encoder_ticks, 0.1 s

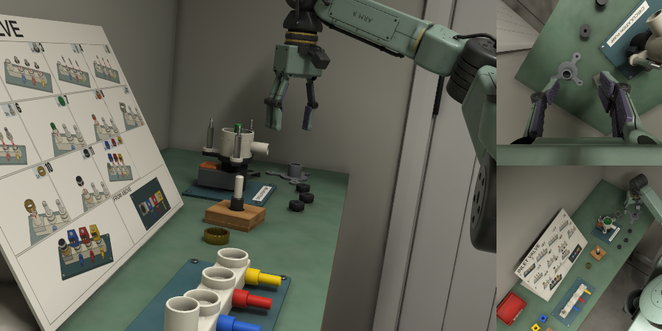R joints 94 109 -78 72 -75 107 -150, 549 -481 121, 1 0 -100, 75 66 0, 68. Torso joints 562. Base. Camera 410 593 261, 19 -96 -21, -97 -22 10
3122,3287,1162,2864,1193,3260,343,68,562,0,0,2048

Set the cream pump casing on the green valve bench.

3100,3315,1185,2885,1223,3281,390,70,562,0,0,2048
